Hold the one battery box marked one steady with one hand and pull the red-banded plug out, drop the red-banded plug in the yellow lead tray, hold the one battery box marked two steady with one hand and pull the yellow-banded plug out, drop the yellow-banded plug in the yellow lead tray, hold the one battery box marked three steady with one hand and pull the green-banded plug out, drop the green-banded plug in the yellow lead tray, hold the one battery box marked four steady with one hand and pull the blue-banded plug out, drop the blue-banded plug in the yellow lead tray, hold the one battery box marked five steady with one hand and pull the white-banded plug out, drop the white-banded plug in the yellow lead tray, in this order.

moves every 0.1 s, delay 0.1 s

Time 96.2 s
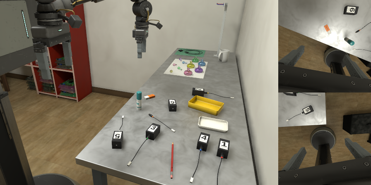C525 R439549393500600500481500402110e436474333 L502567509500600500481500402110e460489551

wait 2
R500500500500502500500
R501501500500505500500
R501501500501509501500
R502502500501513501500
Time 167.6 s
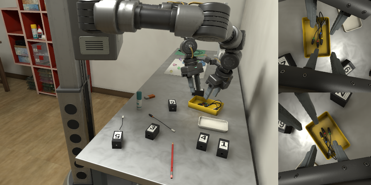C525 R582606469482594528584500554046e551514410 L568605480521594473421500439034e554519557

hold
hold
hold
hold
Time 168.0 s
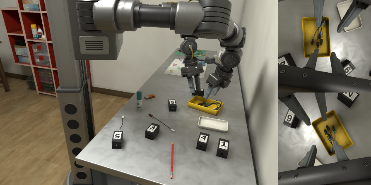C525 R580605466480594527581500558046e551514409 L568605480521594473421500439034e554520557

hold
hold
B497500494
B491500483
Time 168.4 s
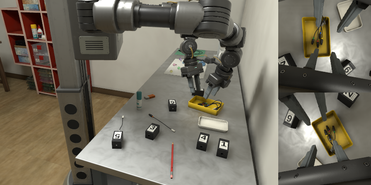C525 R580605466480594527581500558046e550514409 L568605480521594473421500439034e554519556

B484500469
R497498498 L497498498 B478501457
R497498497 B472501445
R498499497 L498499498 B468502437
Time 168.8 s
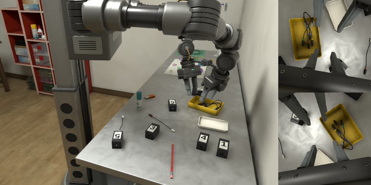C525 R569605453483594529587500550046e530514397 L558605468518594471415500447034e551519543

B464502430
R499500500500501500500 L499499500 B461503425
L499499500 B459503422
R498499500 B459503421
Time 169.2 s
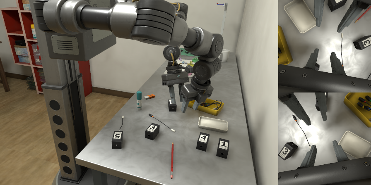C525 R541605429490594532595500530046e490514382 L534605446511594468406500466034e542520520

B460503424
B462503427
B465502433
B469502442
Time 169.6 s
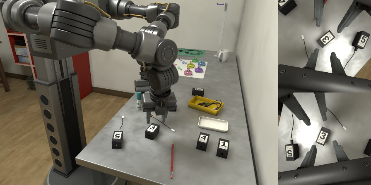C525 R505605410497594534600500508046e447514376 L502605428504594466401500488034e528519499

R502500501 B474502450
L502501501 B479501460
B486501474
R503501501 L503501501 B492501485
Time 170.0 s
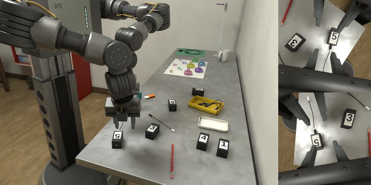C525 R482605403502594534600500494046e423514377 L481605422500594466400500502034e518520490

R503501502 L503500501
hold
R501500500500499500500
hold
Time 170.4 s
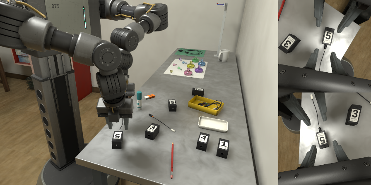C525 R480605403502594534600500492046e421514377 L480605421499594466400500503034e518519489

hold
hold
hold
hold
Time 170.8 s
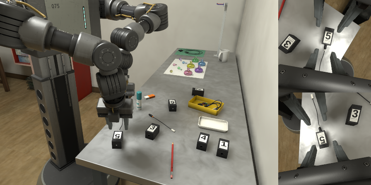C525 R480605403502594534600500493046e421514377 L480605421499594466400500503034e518519489

R496512500500499500514 L498513499 B500500500
R492525500500498500500 L495526497
R492536501501497500500 L495537495
R496537503 L498537494
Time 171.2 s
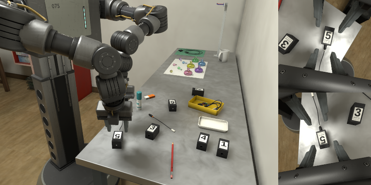C525 R478611403502594534600500495060e421519377 L478611420499594466400500504034e516526488

R498533504 L499534495
R500525504 L500526497e493517498
R500514503 L500515498e495509498
Le498502499
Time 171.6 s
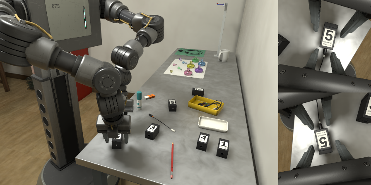C525 R478622404501594535600500496060e423526379 L478623419499594466400500503034e513533487

hold
R500500500
hold
R500500500500499500460 L500500501500500500466
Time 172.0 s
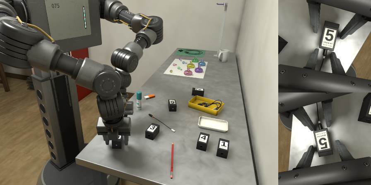C525 R478623405501594535600500496060e423526379 L478624418499594466400500504034e513533487

R500499500500499500460
R500499500500500500460
hold
R500500500500500500460
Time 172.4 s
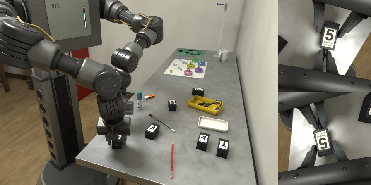C525 R478623404501594535600500497035e423526379 L478624419499594466400500504009e513533487

R499500500500500500490
R499500500500500500490 L500500501
R500500500500500500490 L500500503
R500500500 L501500507
L501500511
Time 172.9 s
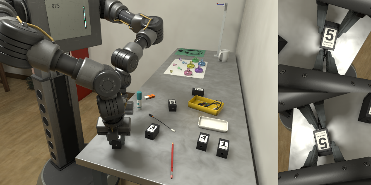C525 R478623405501594535600500497035e423526380 L478624419499594465400500503009e513533488

L501500514
L501500515
L500500511
L500500506
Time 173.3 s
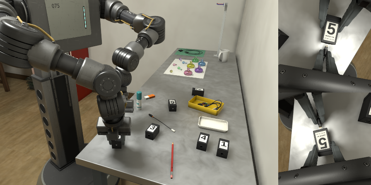C525 R478623405501594535600500497035e423526379 L478624424499594466400500504009e516533491

hold
hold
hold
R500500500500500500525 L500484500
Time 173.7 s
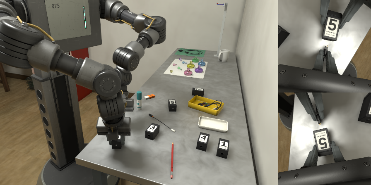C525 R478623404501594535600500497035e423526379 L478624424499594466400500503009e516533491

L500467500500499500500
L500449499500497500500e506462497
L502443501501495500500
R500496501 L509440504501494500500
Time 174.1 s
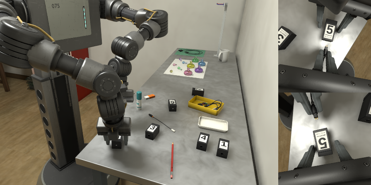C525 R478623404501594535600500497060e423526379 L479608424500594466400500500009e518522490

R500492501 L518444509501493500500
R500487501 L532455516501493500500
R500483500 L544467522501493500500e525472532
R500478500 L552482526501493500500
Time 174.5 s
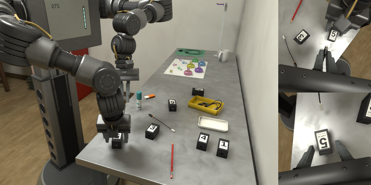C525 R478619405501594535600500497060e422523378 L489590430503594467400500491009e525509498

R500474500 L555491527500493500500
R500471500 L555497528500493500500
R500471500 L557498528500493500500
R500472501 L556499528500493500500e520497543
